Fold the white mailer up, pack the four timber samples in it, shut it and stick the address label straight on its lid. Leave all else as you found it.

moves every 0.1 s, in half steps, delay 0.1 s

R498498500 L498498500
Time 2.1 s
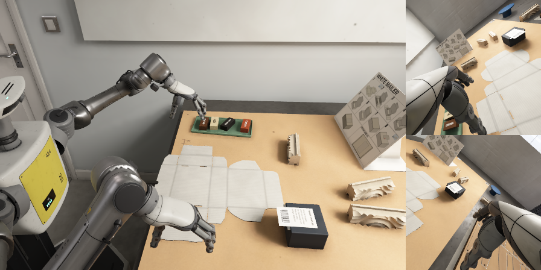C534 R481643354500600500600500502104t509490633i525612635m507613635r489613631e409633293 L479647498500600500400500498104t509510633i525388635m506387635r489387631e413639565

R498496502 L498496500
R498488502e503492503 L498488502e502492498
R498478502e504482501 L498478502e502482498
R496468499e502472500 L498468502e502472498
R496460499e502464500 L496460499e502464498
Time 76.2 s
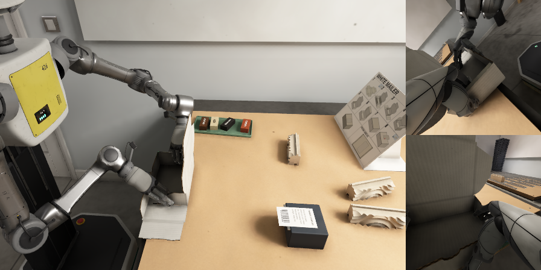C534 R454699448543585530567493426104t508480628i527617632m505629628r493620628e356686393 L470694489512599495525502597003t517457632i526437635m506439634r488441631e418644582

Lt494471485m500513493
L498506502t493471485m500513493
L498512502t493471485
L498518502t492471485r501504498
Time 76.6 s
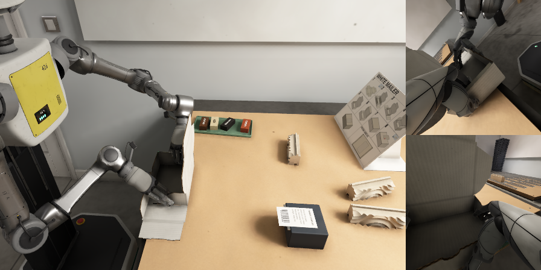C534 R454699448543585530567493426104t508480628i527617632m505629628r493620628e356686393 L470695489512599495525502597003t517457632i526437634m507439634r488442631e418644582

L498522502t492471486i496518493
L498528502t504467484i496519492m499509497
L498532502t504467484
L498532502t504468484
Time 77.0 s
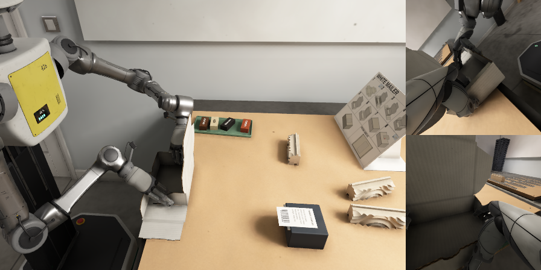C534 R454699448542585530567493426104t508480628i527617632m505629628r493620628e357685393 L470695489513599495525502597003t517457632i523437634m507439634r489442630e418645582

Lt504468484
L498528502t504468484
L498526502t504468484
L498524502t504468484m499510496
Lt504468484
Lt504468484
Lt504468484
R500512500 Lt504468484
R500496500 Lt504468484
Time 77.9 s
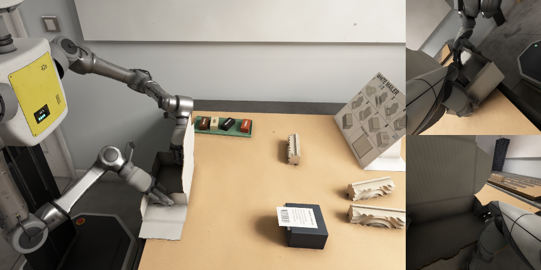C534 R454699448542585530567493426104t508480628i527617632m505629628r493620628e357686393 L470695489513599495525502597003t517457632i523437634m506439634r489442630e418645582

R500472500e510500503 Lt504468484
R502438498e523498510 Lt504468484
R502410498e536496519 Lt504468484
R500396498e549494526 Lt504467484
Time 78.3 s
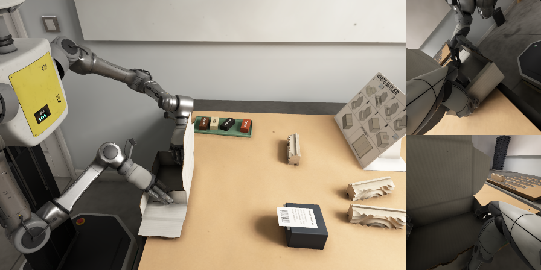C534 R454690448541585532567496426104t508480628i527613633m503628629r489617630e361685395 L470695490512599495525502597003t517458632i523438634m506440634r489443630e418645582

R500394500500496500500t500502500i498508497m503493502r500503497e559492527 Lt504467483
R502406504494478501500t500498499i497514493m503495500r502504496e563486504 Lt504466482
R505428512486458501500t499493498i497520489m504498497r503507493e564478476 Lt504465482
R505452514482446500500t499491497i496524485m505497496r504509491e556474453 Lt505464482
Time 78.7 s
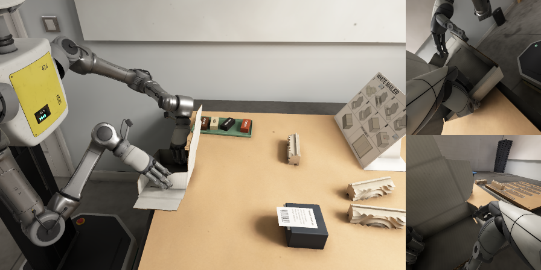C534 R454671449536587534574495433104t508479627i527613632m503632626r486625625e373682396 L470695490512599494525503597005t517461633i523439633m506440634r489445629e417645582

R505470516480442498500i497520487m505496497e547470439 Lt504464482
R504484518480440500500i500502498m501502498r500503498e542468436 Lt504467483
R502486520480440500500i501495504m499502501r499499502e544464438 Lt504468484
R504486520480440500500m499502501 Lt504468484
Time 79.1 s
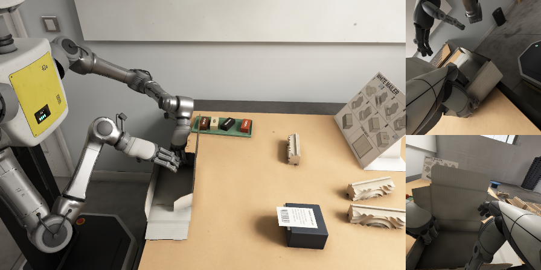C534 R454665452522592532595488471104t507472625i524634620m508629623r489632618e383676383 L470696489512599495525502597003t517457632i523437634m506440634r489443630e418645582

R504486518480442500500 Lt504468484
R503490512486460499500i500499501 Lt504468484
R500496504494482501500 Lt504468484
Lt504468484
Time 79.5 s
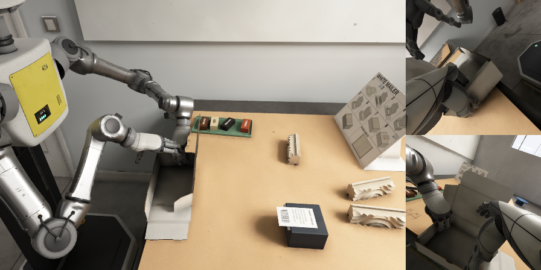C534 R455663455512596526599486505104t507472625i525630624m507630624r489630620e390670376 L470696489512599495525502597003t517457632i523437634m506440634r489443630e418645582

Lt504468484
Lt504468484
Rt501509504i501503498m500501500 Lt504468484
Rt505538512i502511494m499510499r499504499 Lt504468484
Rt512577509i503515491m499520496r497509497 Lt504468484
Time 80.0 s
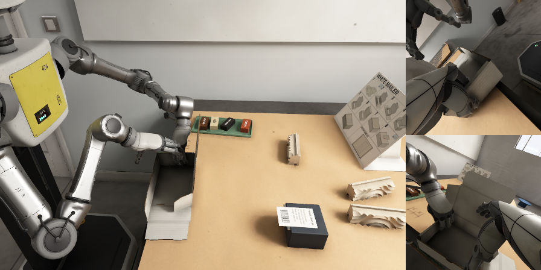C534 R455663455512596527599486506104t507478628i525632623m507631624r489631620e390670376 L470696489512599495525502597003t517457632i523437634m506440634r489443630e418645582

Rt518604485i503516489m498526491r495519491 Lt504468484
Rt518591467i502514487m499521490r494518490 Lt504468484
Rt512556467i501509490r495515489 Lt504468484
Rt504519485i500502498r498505496 Lt504468484
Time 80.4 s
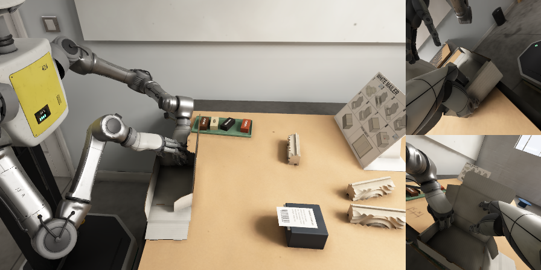C534 R455663455512596527599486506050t527590615i528652609m505661614r483652610e390670376 L470696489512599495525502597003t517457632i523437634m506440634r489443630e418645582

Rt501504496i498494506m499499502r499500499 Lt504468484
Rt499491501i491467523m499466520r501480515 Lt504468484
Rt496476495i489431530m499411513r503429520 Lt504468484
Rt494456485i493420519m501397475r507398486 Lt504468484
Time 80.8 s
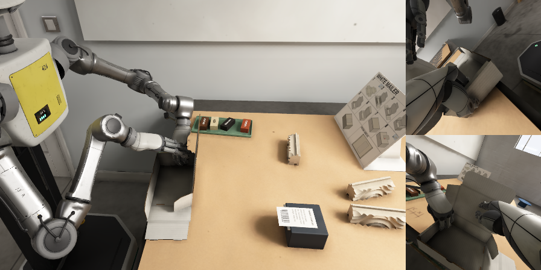C534 R455663455512596527599486506023t529596606i522631626m504640629r482641618e390670376 L470696489512599495525502597003t517457632i523437634m506440634r489443630e418645582

Rt495460483i499439504m503428448r507418449 Lt504468484
Rt498477483i502463496m502474457r505464448 Lt504468484
Rt499491491m501495482 Lt504468484
Rt500496497i501493498m500499494r500500492 Lt504468484
